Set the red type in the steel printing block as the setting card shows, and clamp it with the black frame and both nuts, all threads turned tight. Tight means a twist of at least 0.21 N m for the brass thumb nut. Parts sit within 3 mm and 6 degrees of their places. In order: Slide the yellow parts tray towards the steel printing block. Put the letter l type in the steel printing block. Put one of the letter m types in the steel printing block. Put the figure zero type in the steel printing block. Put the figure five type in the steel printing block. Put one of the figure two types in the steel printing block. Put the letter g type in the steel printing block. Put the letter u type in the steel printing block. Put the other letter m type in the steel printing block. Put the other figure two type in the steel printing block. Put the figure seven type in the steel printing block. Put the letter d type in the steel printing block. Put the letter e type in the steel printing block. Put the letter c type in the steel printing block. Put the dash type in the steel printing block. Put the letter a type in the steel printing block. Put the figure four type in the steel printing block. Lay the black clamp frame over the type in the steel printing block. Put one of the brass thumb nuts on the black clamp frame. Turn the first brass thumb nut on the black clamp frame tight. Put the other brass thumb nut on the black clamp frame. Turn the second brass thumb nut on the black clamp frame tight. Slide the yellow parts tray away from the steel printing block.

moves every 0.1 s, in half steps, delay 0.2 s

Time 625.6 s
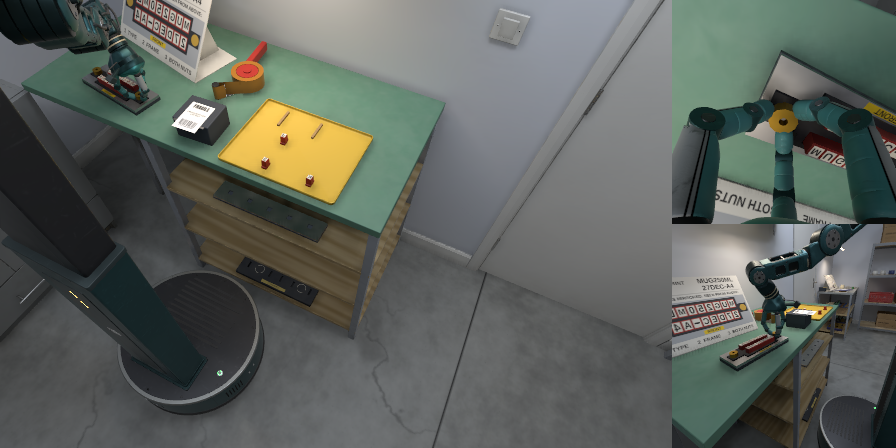C555 R349721527500600500422500562022t500480652i516509652m483510651e357639480

Ri501500500m499500500
Rt500499500i501501500m499501500
Rt500498499i501501499m499501499
Rt500497500i502501499m498501499
Rt500497500i503502499m497501499
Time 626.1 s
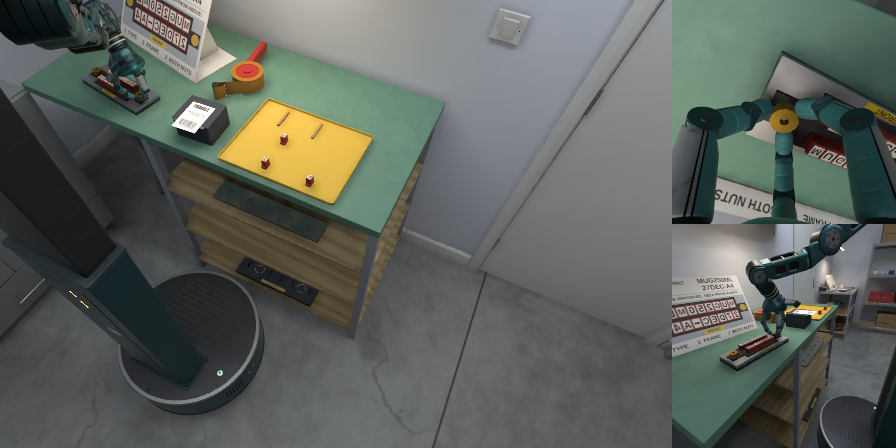C555 R349720527500600500422500562028t500478651i519511652m480511652e357639480

Ri502501500m498501500
Rt500498501i503502501
Rm499501501
R500500500500476500500t500498500
R500500500500436500500t500499500
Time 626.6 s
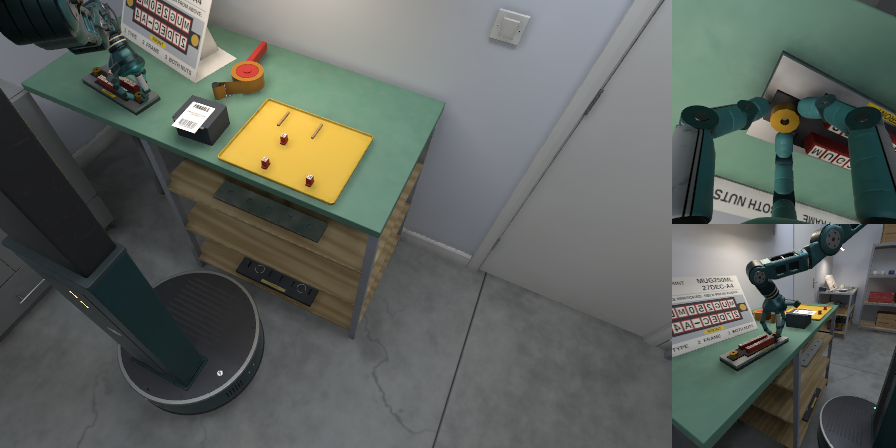C555 R349720527500600500421500562034t500474652i522513652m478513652e357639480

R499500498500408500500
R499500498500398500500
R499500498502396499500m499500500
R501500497502398499500
